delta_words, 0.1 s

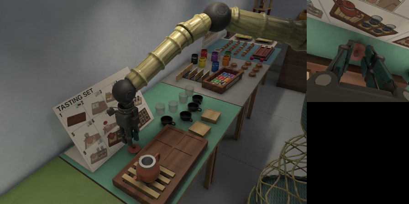R -124 649 704, 0 100 1, 58 0 82, 28. Camera 1460, -2 56 83, 100 4 0

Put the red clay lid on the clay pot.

R down 19 tipaway 0
